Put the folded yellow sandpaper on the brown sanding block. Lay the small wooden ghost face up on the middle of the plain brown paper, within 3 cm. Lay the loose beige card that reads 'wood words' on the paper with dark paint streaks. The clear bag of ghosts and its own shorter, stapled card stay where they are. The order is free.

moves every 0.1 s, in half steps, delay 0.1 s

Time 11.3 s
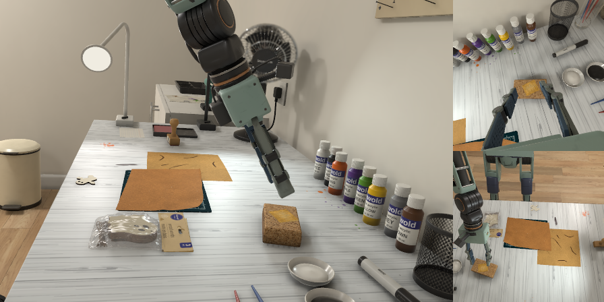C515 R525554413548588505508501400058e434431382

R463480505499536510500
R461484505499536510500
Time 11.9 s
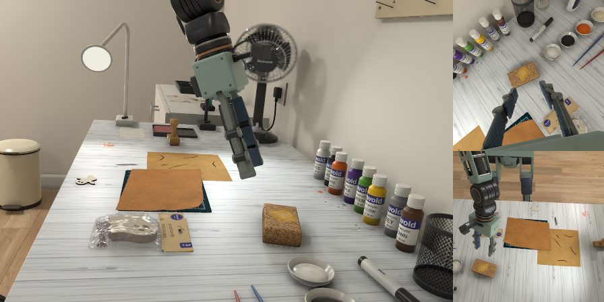C515 R511549414537592487464501407058e429425392

R457500506502536504500
R457504506502536504500
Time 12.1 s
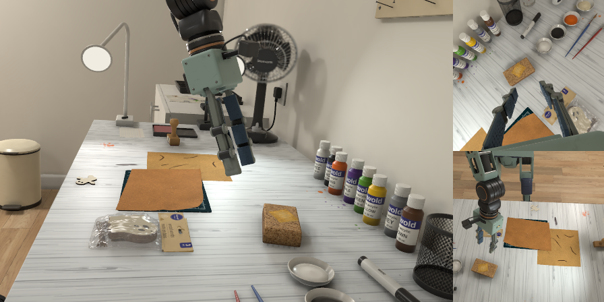C515 R507549415534592483455501411058e428423395

R457506504500538502500
R457510504498538500500
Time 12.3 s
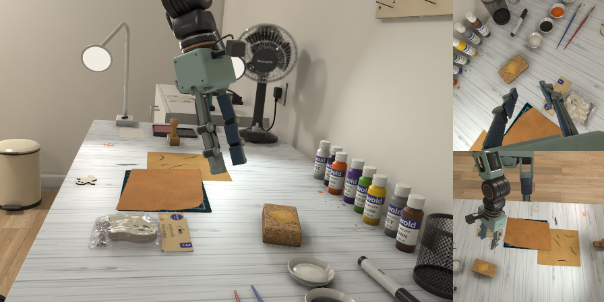C515 R503550415531593479442500418058e427423398

R457514506498536498500
R459516505498536498500
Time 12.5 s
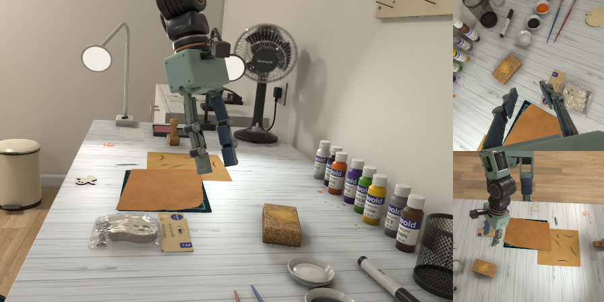C515 R497552416528592473429501430058e427422402

R461518505496536498500
R463522505494536498500
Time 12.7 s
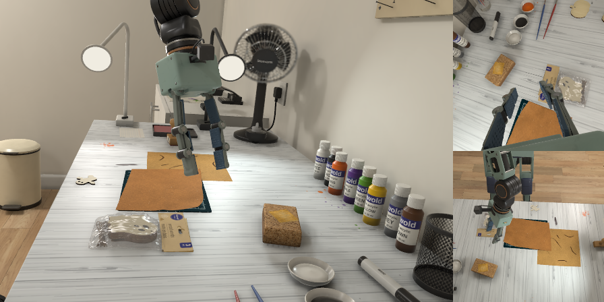C515 R493554416525591467420500440058e427423406

R466526503492536495500
R468528503492536495500
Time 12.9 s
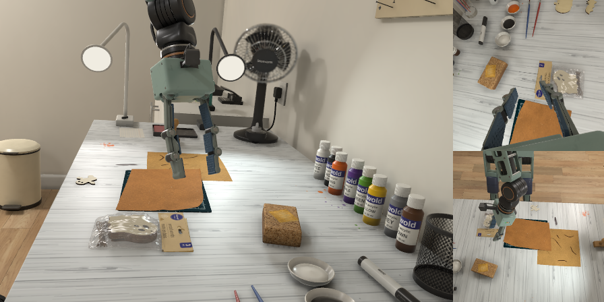C515 R490556417522590463414500449058e427425410

R472532504492536497500
R476534504490536497500
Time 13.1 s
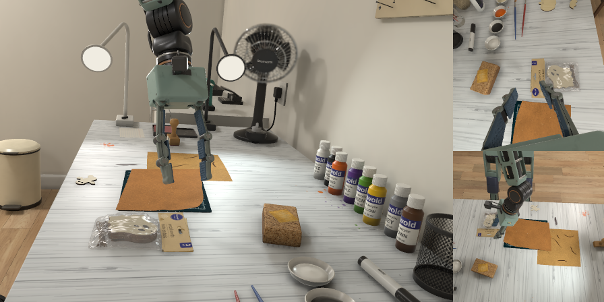C515 R487559417518589457408500461058e429428415

R480538502488532497500
R484542503488526497500
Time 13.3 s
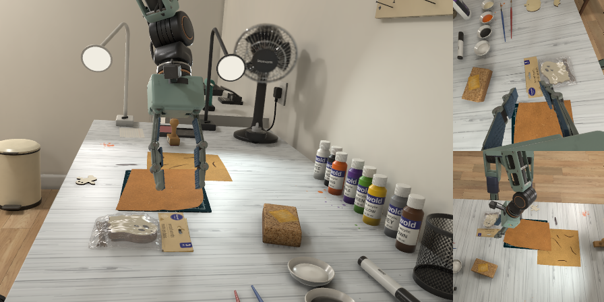C515 R484564417513586451404500473058e432433419

R488546501492516497500
R494544501494506498500
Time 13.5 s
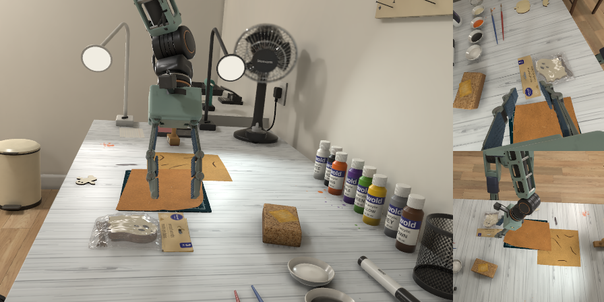C515 R483569417511584448402500480058e434438423

R498526500
R500508500500498500500
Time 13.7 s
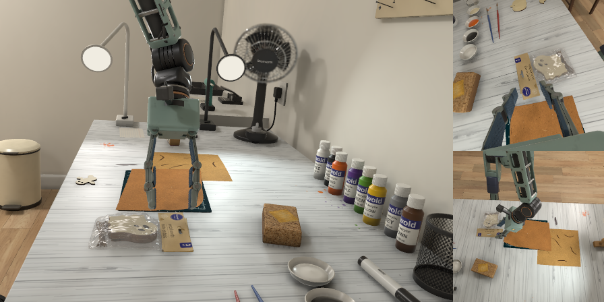C515 R482572417511583446402500481058e435441425

hold
hold
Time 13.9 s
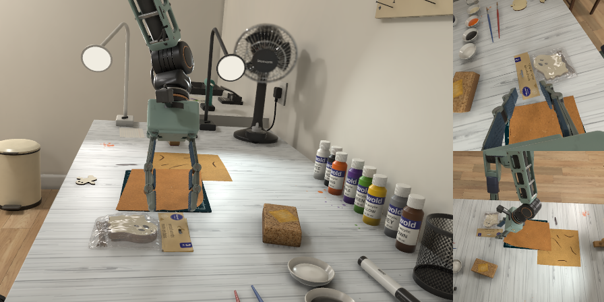C515 R482572417511584446402500480058e435440425

R500500502
R498502504
R496504506
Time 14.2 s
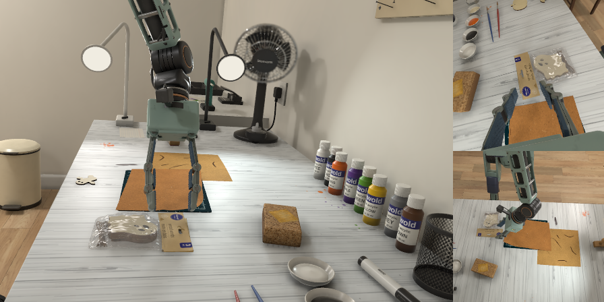C515 R482572417511584446402500480058e435440425

R496508506500498500500
R496508506
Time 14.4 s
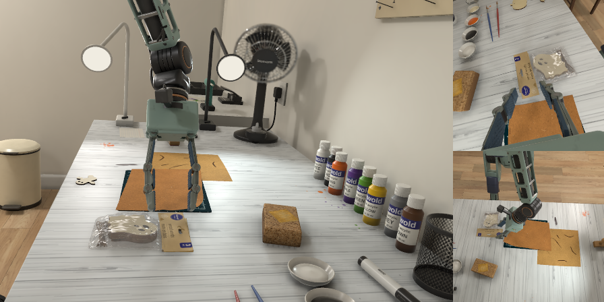C515 R482573418511584447402500480058e435441425

R498508504500498500500
R500508502
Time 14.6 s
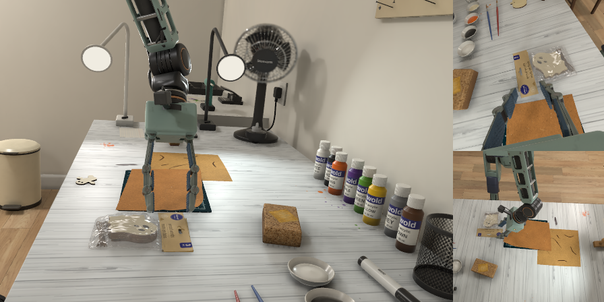C515 R481574419512584447402500479058e435441426

R500510500
R500510498
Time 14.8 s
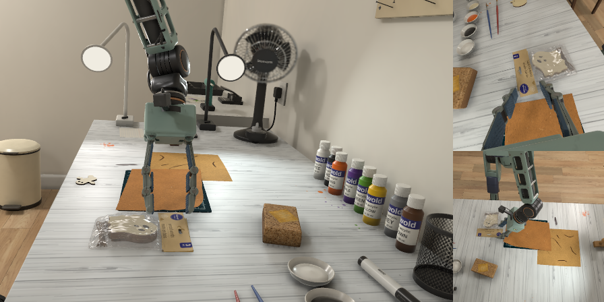C515 R481575419512584447402500478058e435442426

R500510498
R500500500500500500497
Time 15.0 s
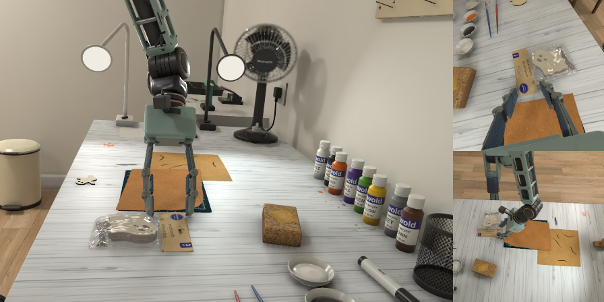C515 R481575419512584447402500478058e435442426

hold
hold
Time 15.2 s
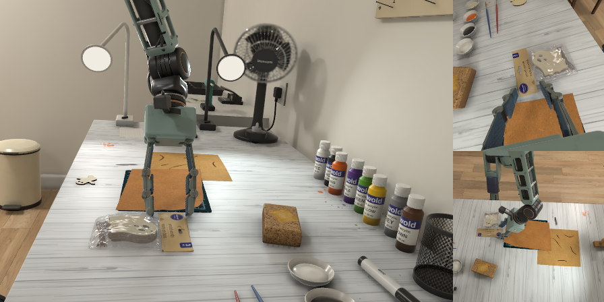C515 R481575419512584447402500478055e435442426

hold
hold
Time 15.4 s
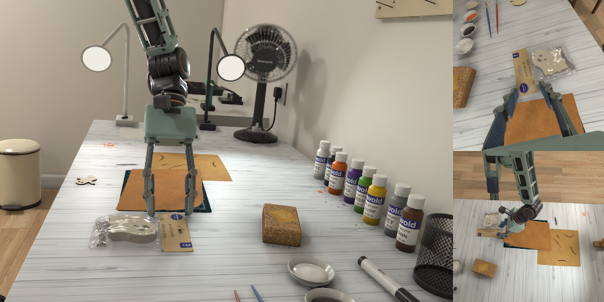C515 R481575419512584447402500478055e435442426

hold
R500500498500500500494
R500498498500500500490
hold
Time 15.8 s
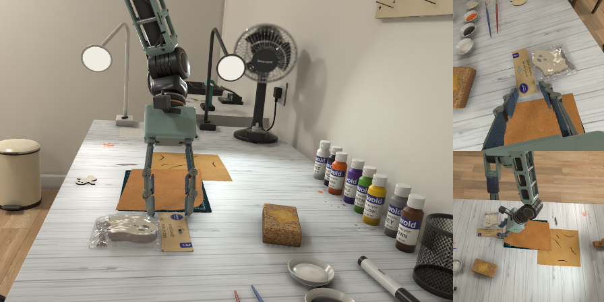C515 R481575419512584447402500478052e435442426

hold
hold
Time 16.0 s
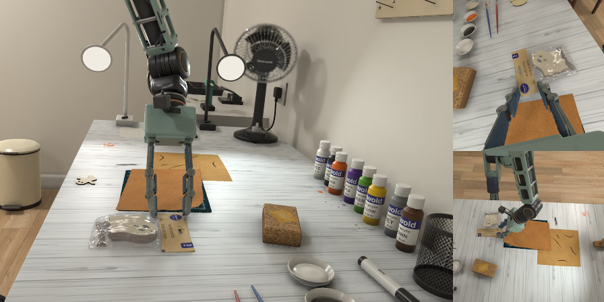C515 R481575419512584447402500478046e435442426

hold
R500492500
R500480500
